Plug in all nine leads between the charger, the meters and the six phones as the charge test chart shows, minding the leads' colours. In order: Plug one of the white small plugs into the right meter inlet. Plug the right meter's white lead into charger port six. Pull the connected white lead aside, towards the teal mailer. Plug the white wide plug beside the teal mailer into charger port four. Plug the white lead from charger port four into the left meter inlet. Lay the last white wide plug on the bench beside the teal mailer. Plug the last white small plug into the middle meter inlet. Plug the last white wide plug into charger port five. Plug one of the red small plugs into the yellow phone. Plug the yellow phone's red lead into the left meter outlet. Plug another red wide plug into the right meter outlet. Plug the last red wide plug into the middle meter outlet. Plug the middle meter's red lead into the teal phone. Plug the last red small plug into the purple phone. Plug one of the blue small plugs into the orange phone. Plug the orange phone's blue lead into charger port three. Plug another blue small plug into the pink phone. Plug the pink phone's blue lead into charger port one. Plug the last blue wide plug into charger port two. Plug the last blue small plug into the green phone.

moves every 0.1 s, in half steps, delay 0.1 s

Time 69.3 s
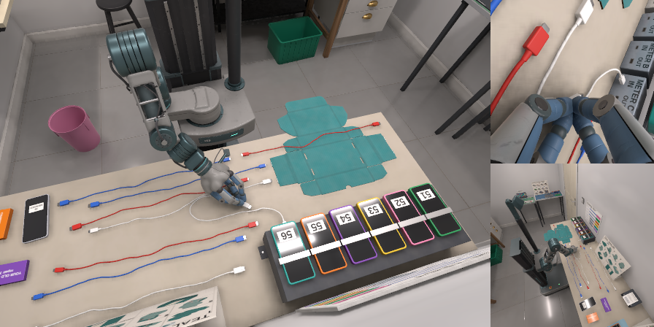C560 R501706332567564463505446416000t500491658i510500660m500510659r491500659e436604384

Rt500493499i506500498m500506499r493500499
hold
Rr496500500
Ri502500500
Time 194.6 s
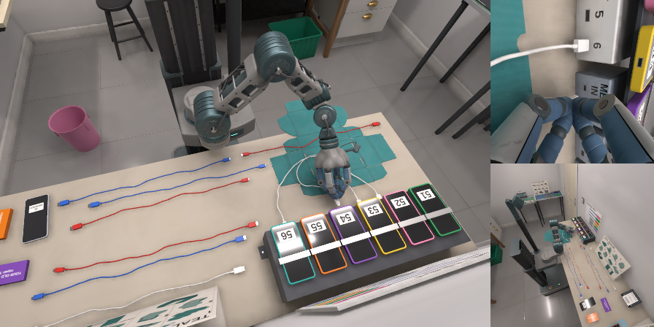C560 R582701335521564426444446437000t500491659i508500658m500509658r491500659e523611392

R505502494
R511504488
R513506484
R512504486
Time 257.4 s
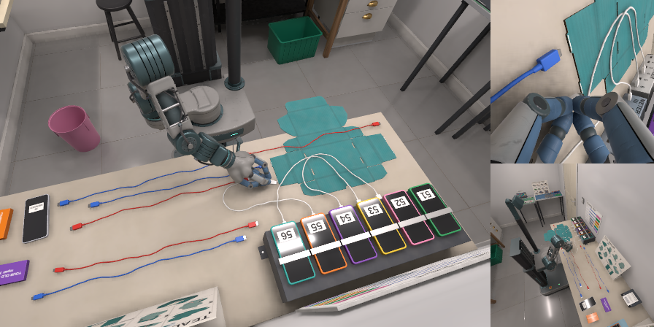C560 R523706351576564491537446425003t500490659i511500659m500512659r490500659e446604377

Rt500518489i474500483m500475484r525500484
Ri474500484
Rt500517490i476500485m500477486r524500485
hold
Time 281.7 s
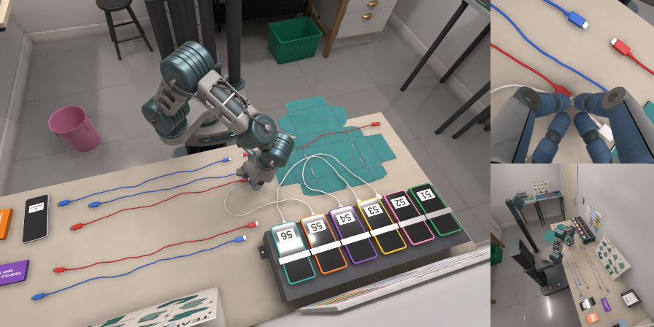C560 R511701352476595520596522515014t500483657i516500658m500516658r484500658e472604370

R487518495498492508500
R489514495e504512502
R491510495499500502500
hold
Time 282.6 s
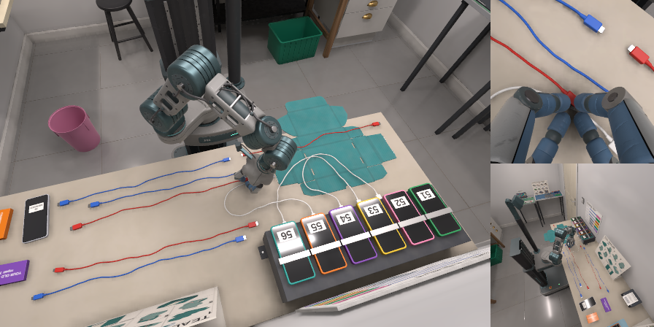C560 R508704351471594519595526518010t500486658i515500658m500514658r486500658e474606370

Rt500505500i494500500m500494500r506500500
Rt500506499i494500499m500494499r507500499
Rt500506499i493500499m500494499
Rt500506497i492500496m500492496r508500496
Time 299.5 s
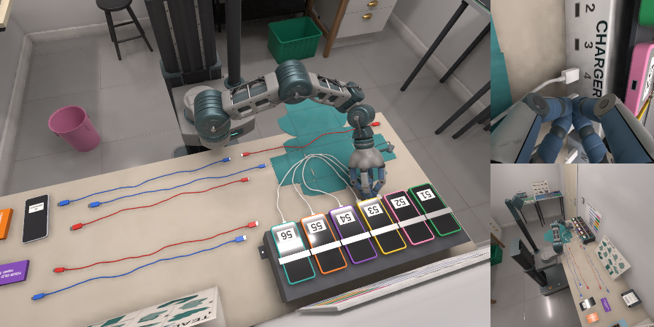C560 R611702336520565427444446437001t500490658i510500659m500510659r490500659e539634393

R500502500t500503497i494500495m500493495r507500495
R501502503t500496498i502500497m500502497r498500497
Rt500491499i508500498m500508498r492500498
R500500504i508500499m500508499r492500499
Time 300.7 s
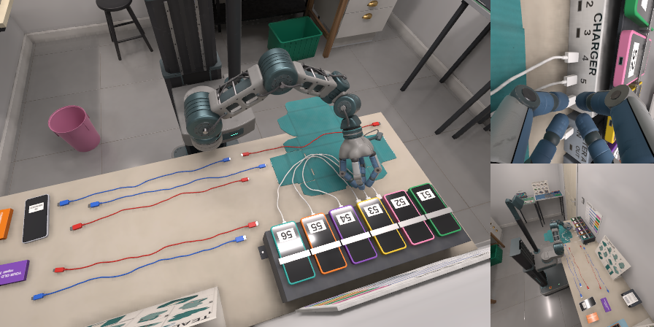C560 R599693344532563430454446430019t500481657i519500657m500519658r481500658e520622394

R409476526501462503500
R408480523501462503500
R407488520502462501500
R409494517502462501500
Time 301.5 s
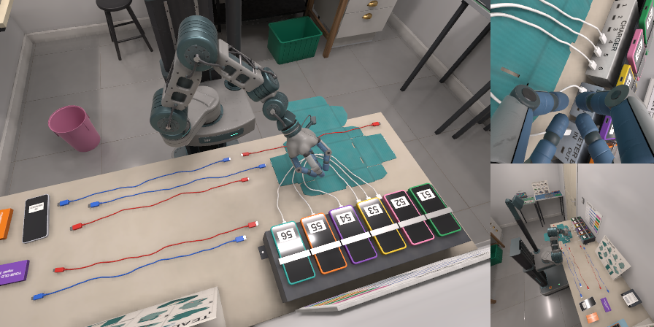C560 R562688352564564456497445416019t500481657i519500657m500519658r481500658e469599388

R417500501501462503500
R418500499502462501500
R419500497502462501500
R418498494502462501500e432498506
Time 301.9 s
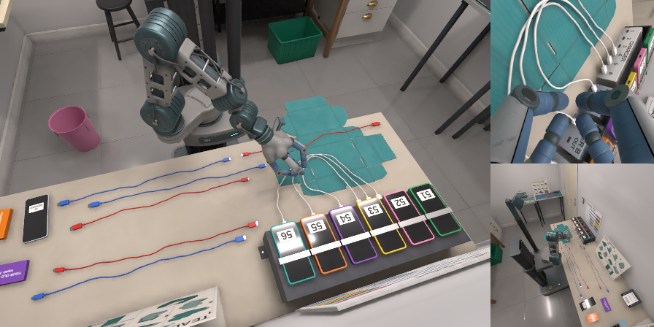C560 R545688353572564474520445419019t500481657i519500657m500519658r480500658e451595387

R420498491502462501500e448504501
R418496490503460499500e459504488
R420498486503460499500
R418498481501460498500
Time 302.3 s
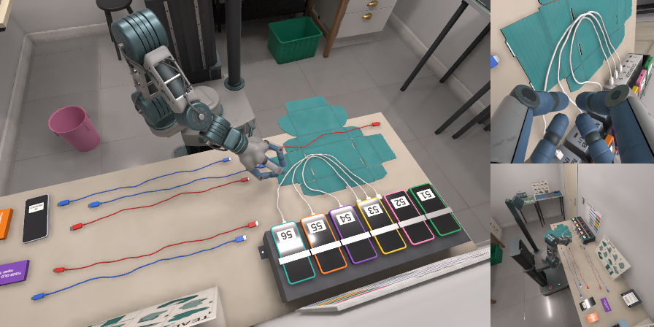C560 R528688352576565495541446427020t500481657i519500657m500519658r480500658e441596386

R415504477501460498500
R417510474500460500500
R419518470500462500500
R421522469500464500500
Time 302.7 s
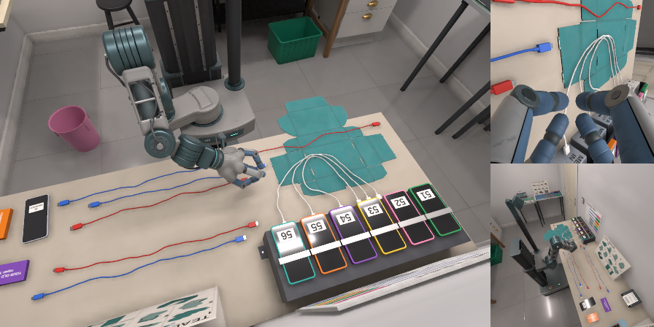C560 R511689348575565516559446441020t500481657i519500657m500519658r480500658e436600376

R436522472500470500500
R453518478500476500500
R474510489
R489506495502496501500
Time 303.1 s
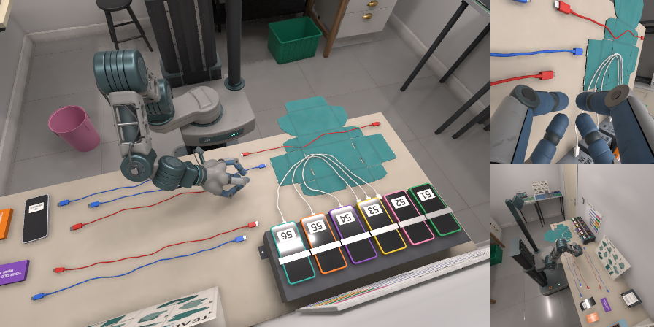C560 R500693344571564528568445451020t500481657i519500657m500519658r480500658e433605366

hold
hold
hold
R501510512500508500500t500502499i497500499m500495498r504500498
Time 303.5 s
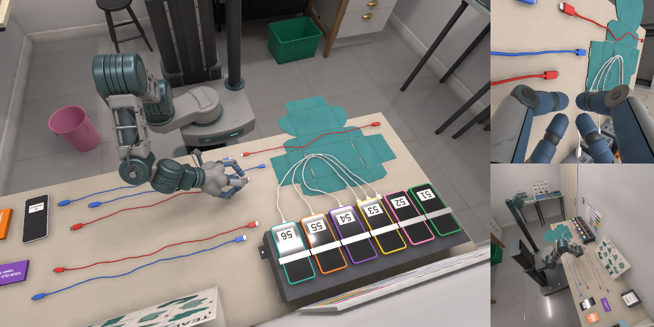C560 R500693344571564528568446451020t500481657i519500657m500519658r480500658e433605366

R500524522500514500500t500509495i486500493m500484492r515500492
R499534533500520500500t500504498i494500497m500493497r506500497
R498540535500524500500t500510495i485500492m500485491r515500492
R502540528500518500500t500514492i478500486m500478485r522500486e496504516
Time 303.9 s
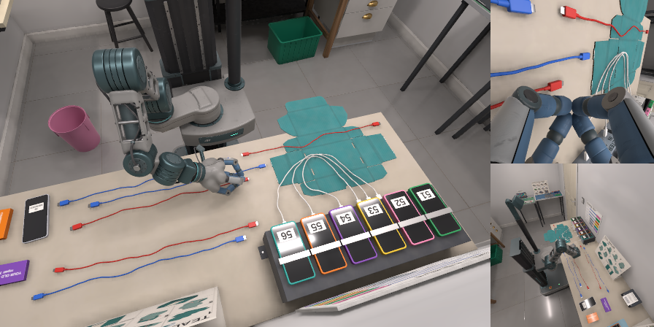C560 R500700349574564519561446442005t500487654i512500654m500511654r489500654e432604370

R502536519499512502500t500516491i475500483m500474482r525500483
R503528508t500509495i483500489m500482489r517500489
R503518504500502500500t500492504i507500504m500507504r492500504
R502510501t500493503i505500503m500505502r495500503
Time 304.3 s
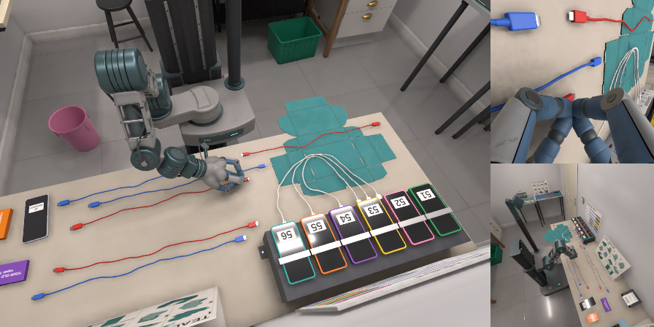C560 R501706352575564515558446439003t500489654i510500653m500510654r490500653e432606369

R500504500
Rt500501499i497500498m500497498r503500498
Rt500501502i500500502m500500502r500500502
R500500500
Rt500501502i501500503
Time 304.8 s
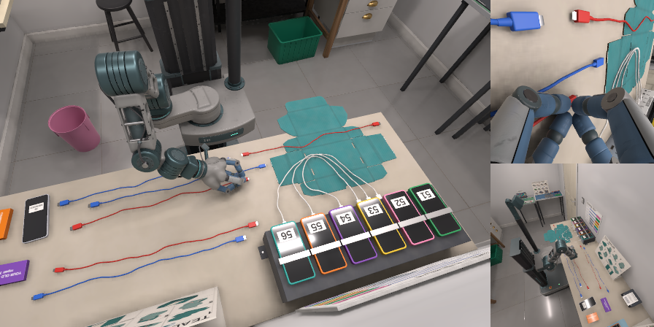C560 R501706352575564515558446439011t500484658i514500657m500514657r486500657e433607369

Rt500504500i497500501m500498501r502500501
Rt500505499i496500500m500496500r504500500
Rt500505500i494500500m500495500r505500500
Rt500505500i494500500m500495500r505500500
Rt500505500m500494500r506500500
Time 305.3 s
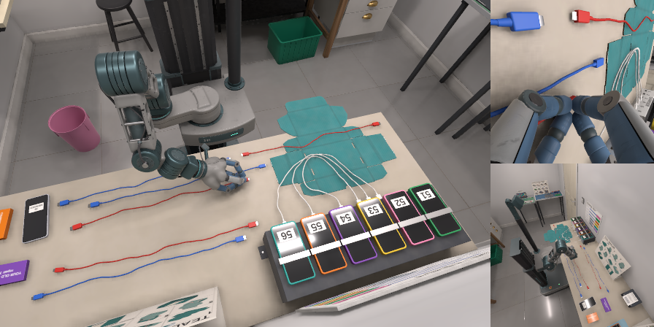C560 R501706352575564515558446439005t500488658i511500659m500512658r488500658e433607369

Rt500507497i490500495m500491496r509500496
Rt500519489i472500482m500473483r526500483
Rt500528480i459500467m500460468r540500468
Rt500531478i456500462m500457463r543500463
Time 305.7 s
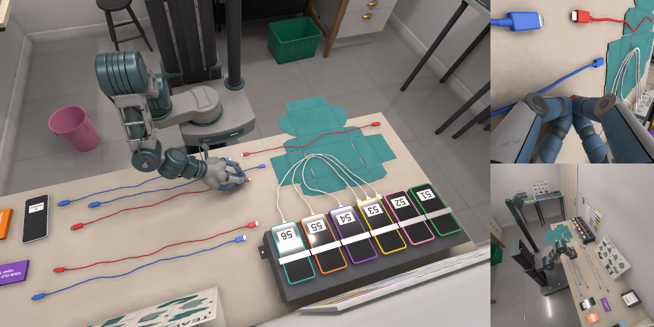C560 R501706352575564515558446439000t500491658i509500659m500509658r491500658e433607369

hold
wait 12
R500498500
R500492500
R500486500
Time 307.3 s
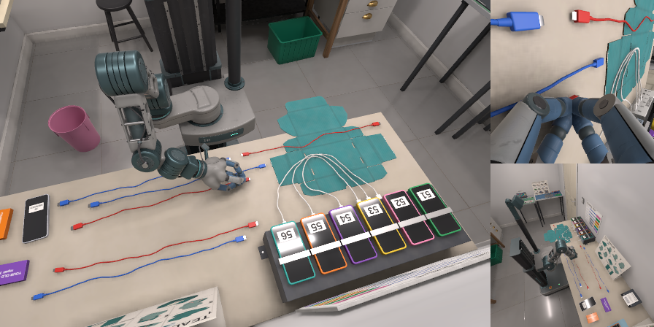C560 R501706352575564515558446439000t500491658i509500658m500509658r491500658e432606369

R497478496
R493472492
R491468487
R489468486
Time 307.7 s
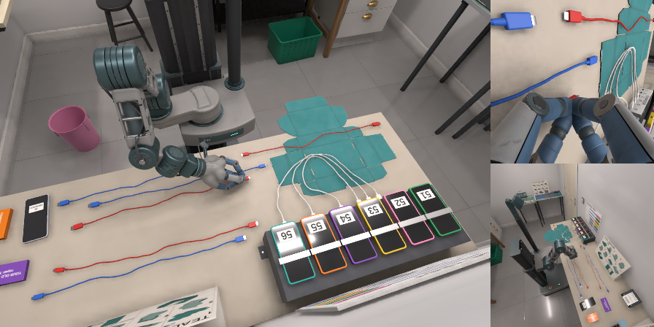C560 R500701351575564514558446439000t500491658i509500658m500509658r491500658e431604373

R494480490
R497492496
hold
R500500500
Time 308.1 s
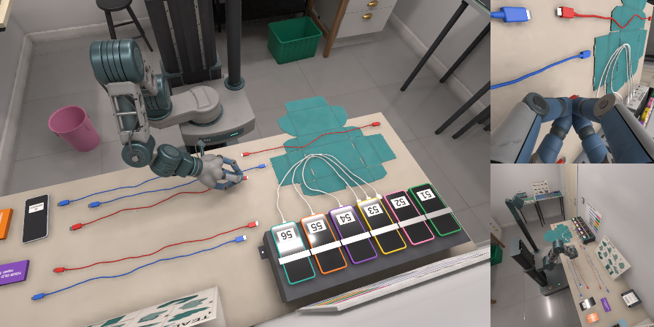C560 R499698349575564515558446439000t500491658i509500658m500509658r491500658e430603374

hold
R513496502
R537490507
R563484514500502500500
R577480516
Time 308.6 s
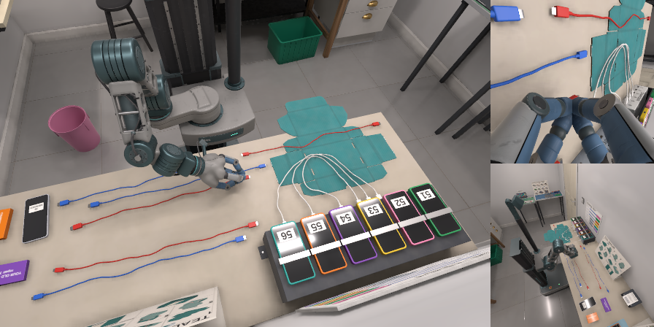C560 R504696350575564515558446439000t500491658i509500658m500509658r491500658e434602375

R585476518500504500500
R587478519500504500500
R587480519498506499500
R588482517498506499500
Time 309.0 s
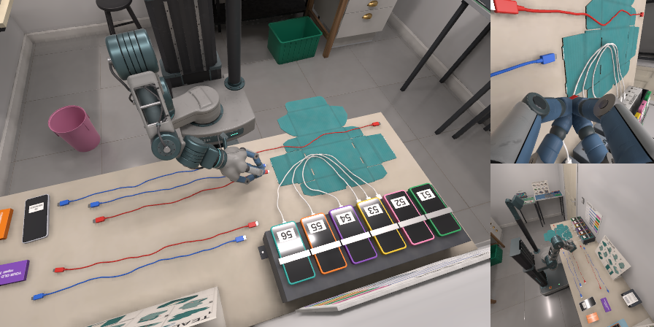C560 R521692354575565513557446438000t500491658i509500658m500509658r491500658e443599377

R588482517500506500500
R588484516500506500500
R589486514498508499500e540500505
R589488514498510499500e542506506
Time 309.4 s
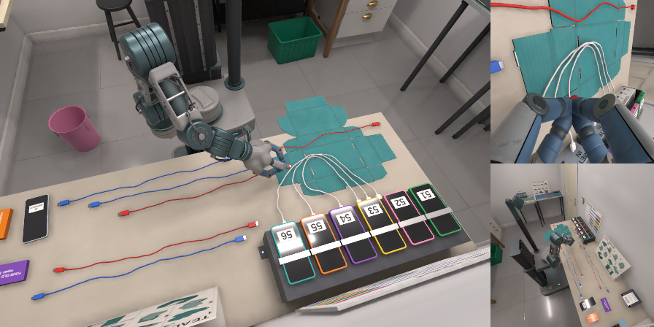C560 R540689357576565510554446435000t500491658i509500658m500509658r491500658e451598378

R589488514500510500500
R589488514500512500500
R591490510500512500500
R591490510498514499500
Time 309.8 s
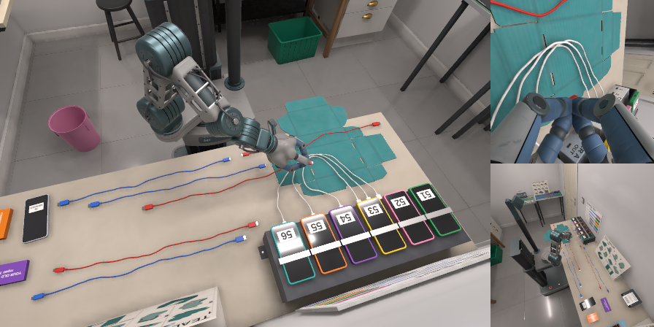C560 R559686360576565504549446431000t500491658i509500658m500509658r491500658e461598378

R590490508498516499500
R589490505498518499500
R589492505500520500500
R588492504500524500500
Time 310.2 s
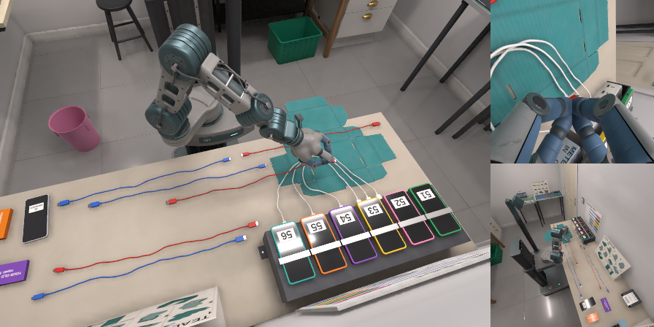C560 R578684361576564495541446426000t500491658i509500658m500509658r491500658e474600379

R579492499498526499500
R567494496498528499500
R555494494498530499500
R544496493500532500500
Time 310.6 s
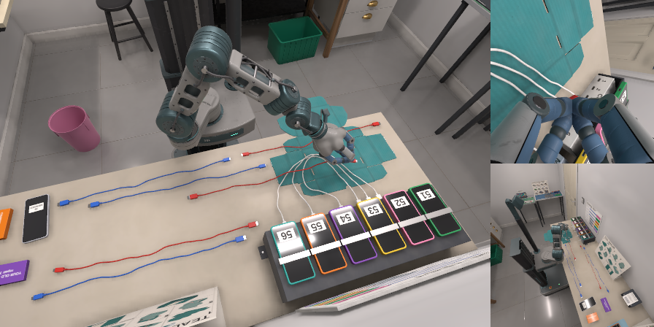C560 R594683361574564482527446420000t500491658i509500658m500509658r491500658e487602381

R536496491500532500500
R530498489497530501500e543520522
R525500486497530501500
R518500482500530500500
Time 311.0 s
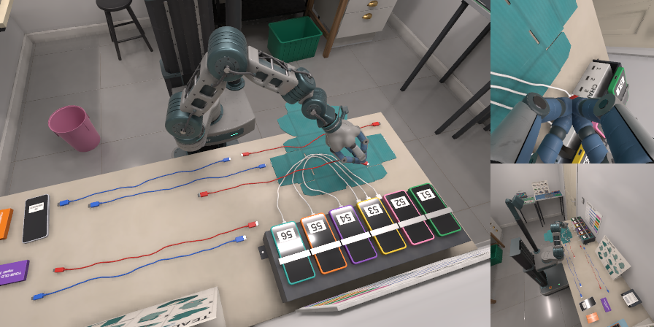C560 R602682359569564466509446416000t500491658i509500658m500509658r491500658e496606385

R513500482500530500500
R507500481498530499500
R503502481498530499500
R501500480500530500500
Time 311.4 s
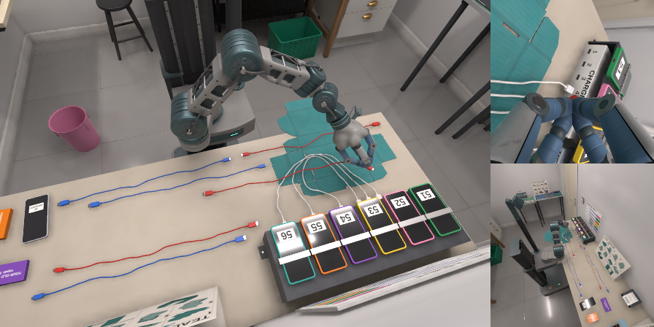C560 R604682355560564452491446416000t500491658i509500658m500509658r491500658e504609389

R499502479499530502500
R495500479499530502500
R493502479498530499500
R491500478498530499500
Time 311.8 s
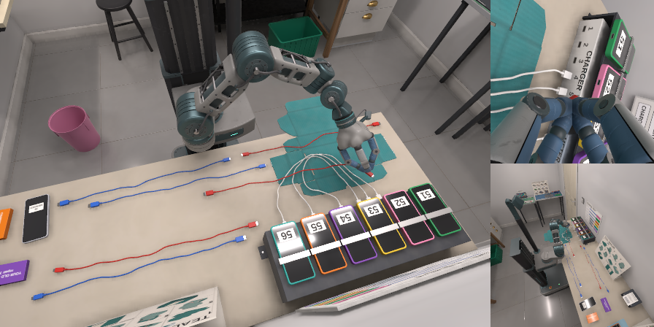C560 R603682350548565441473446420000t500491658i509500658m500509658r491500658e511612391

R487500478500528500500
R483500476500528500500
R480502472500530500500
R480502474499530502500
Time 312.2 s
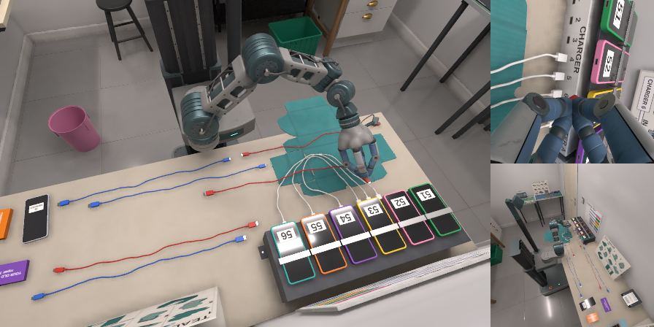C560 R600682345535564432457446427000t500491658i509500658m500509658r491500658e517614392

R479502476499526502500
R478500478498522499500
R484502483498514499500
R494500495500506500500
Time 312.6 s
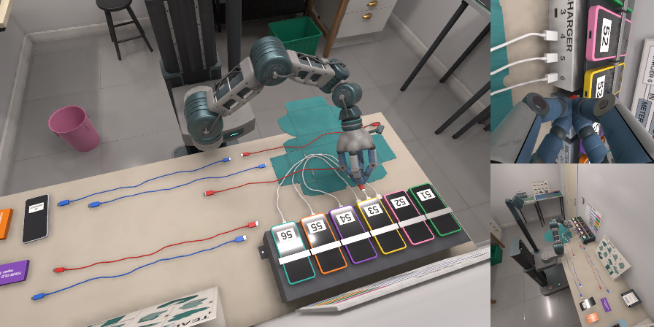C560 R595682339522564427445446436000t500491658i509500658m500509658r491500658e521616393

hold
hold
hold
R505504491
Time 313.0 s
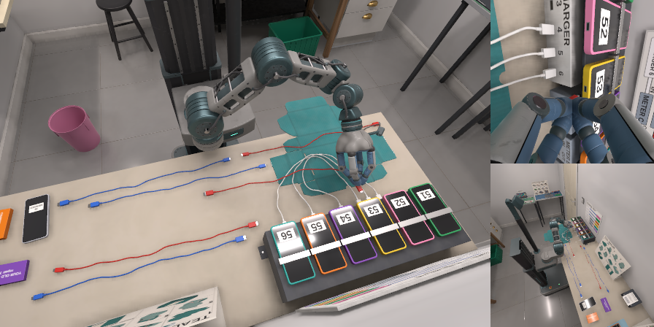C560 R595682339521564426444446437000t500491658i509500658m500509658r491500658e521616393

R508506484500502500500
R509506482
R509506487
R506502488
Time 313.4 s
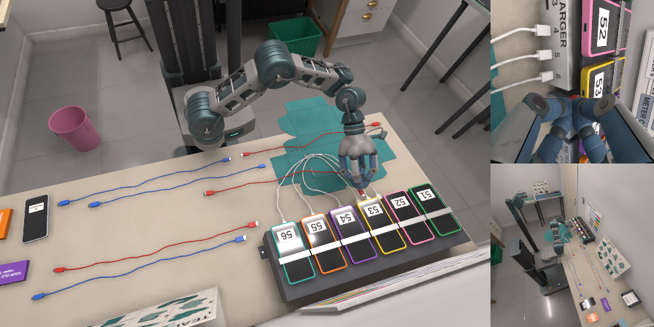C560 R596684336520564426444446437000t500491658i509500658m500509658r491500658e524618391

R505500491
R502500492
R502500492
R502500492
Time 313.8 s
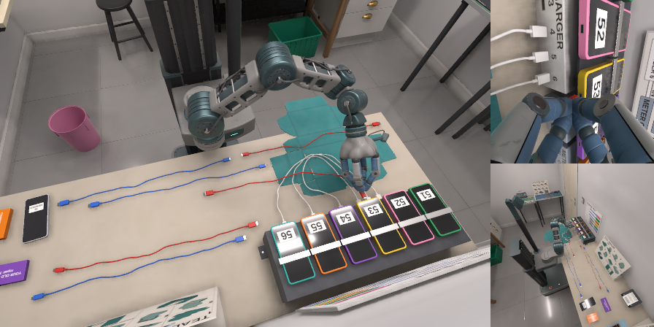C560 R597684334520564426444446437000t500491658i509500658m500509658r491500658e524618391

R501500494
R501500494
R503500490
R504500488
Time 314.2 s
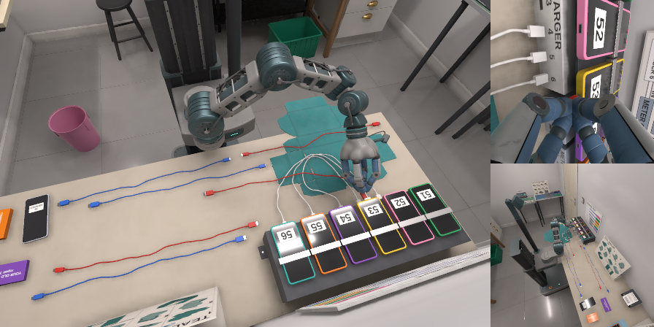C560 R597684334520565427444446437000t500491658i509500658m500509658r491500658e525618390

R502500487
R502500487
hold
hold
R502502487
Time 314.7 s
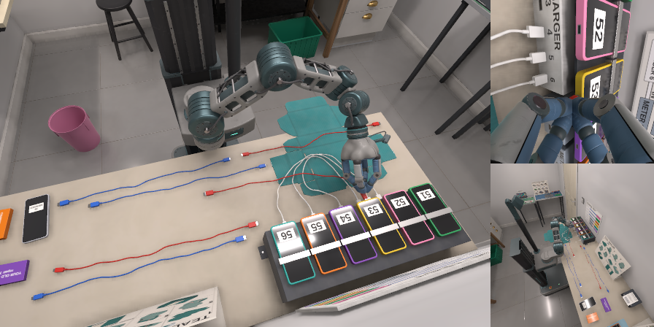C560 R598684333520565427444446437000t500491658i509500658m500509658r491500658e525618390

R504502484
R505500482
R505500482
R503502481
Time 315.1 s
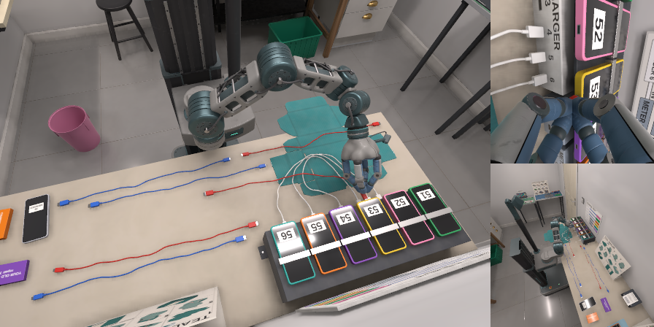C560 R598683333520565427444446437000t500491658i509500658m500509658r491500658e525618390

Rt500528480i459500466m500461467r540500467
Rt500524484i464500472m500465473r536500473
Rt500521487i468500477m500470478r531500478
Rt500517490i473500483m500475484r526500484
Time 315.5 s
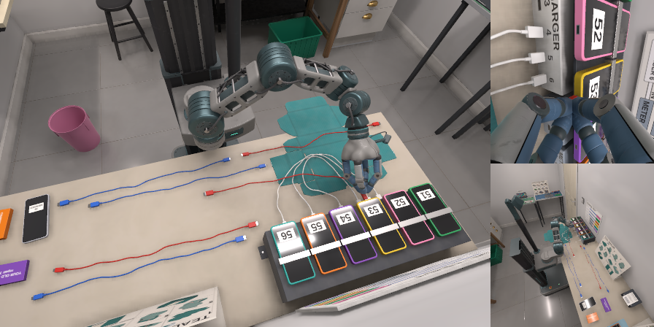C560 R598683332520565427444446437000t500491658i509500659m500509658r491500658e525618389

Rt500514493i479500487m500480488r520500488
R502502487t500510495i485500491m500486492r514500492
R503502486t500507497i488500494m500490495r511500495
hold
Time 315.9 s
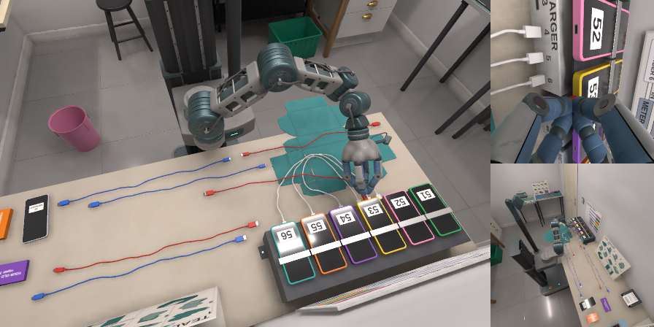C560 R598683332520565427444446437002t500490659i510500659m500510659r489500659e525618389

R503502486
Rr512500494
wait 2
R501502489
R500502496t500508496i488500494
R501502498t500504497i493500495m500494496r507500496
R500502500t500497498i502500497m500502497r498500497
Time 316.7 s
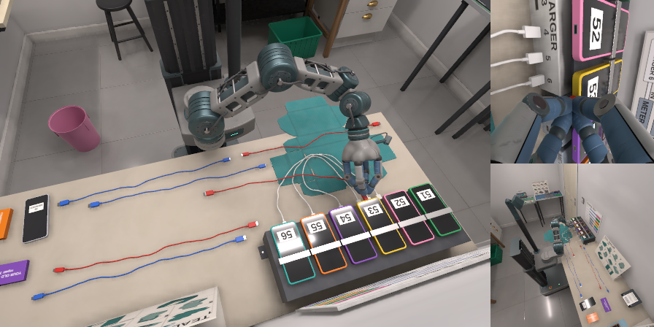C560 R598683332520565427444446437002t500489659i510500659m500511659r489500659e525618389

Rt500492499i508500498m500508498r492500498
R500500500t500492500i508500499m500508499r492500499
R499494506t500494500
R496488512
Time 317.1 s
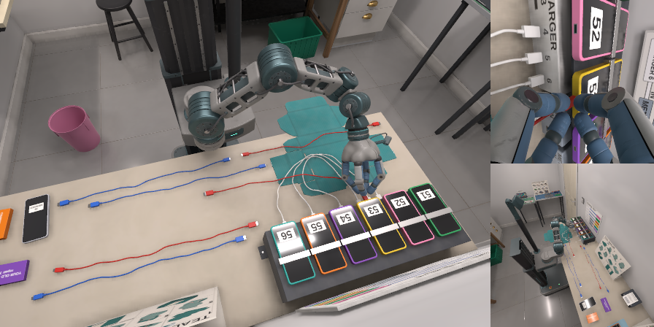C560 R598683332520564426444446437018t500481658i518500657m500518657r482500657e525618390

R491478518500502500500i502500500
R484470523500504500500
R462468530500512500500
R439470536499522502500
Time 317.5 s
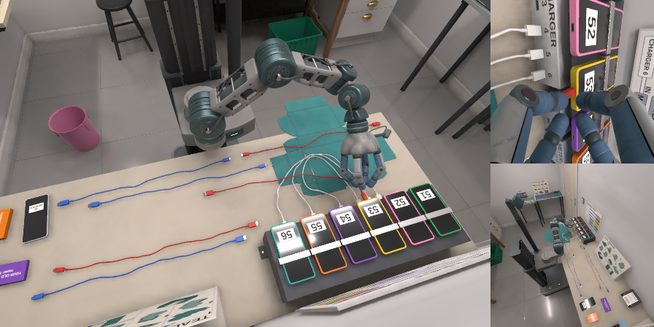C560 R594678337518564426441446439020t500481657i520500658m500519657r481500657e522615392

R418472537499530502500
R408476536500536500500
R399484527500540500500
R395494517499540502500
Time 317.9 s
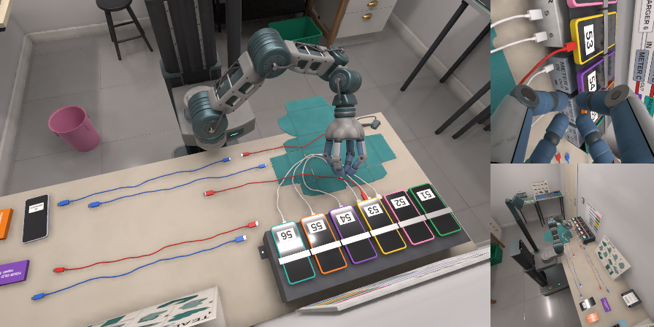C560 R575673344501564423429446454020t500480657i520500658m500519657r481500657e518611397

R397502504499540502500
R397506495500542500500
R399510487502542501500e491450491
R401512483501542503500e492456489
